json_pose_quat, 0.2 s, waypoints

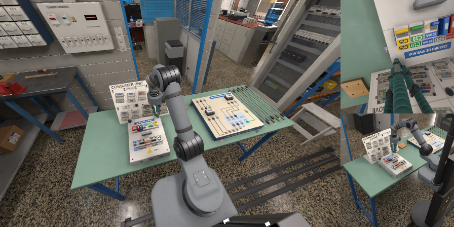R 616 58 77, 0 -1 -100, -47 88 0, 24. Base. Camera 16 145 736, 65 -21 -73, -30 -95 0
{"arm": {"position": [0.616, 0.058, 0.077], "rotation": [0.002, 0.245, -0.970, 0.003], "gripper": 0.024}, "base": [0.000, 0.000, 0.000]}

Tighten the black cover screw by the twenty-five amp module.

{"arm": {"position": [0.615, 0.056, 0.076], "rotation": [0.003, 0.055, -0.998, 0.008], "gripper": 0.035}, "base": [0.000, 0.001, 0.000]}
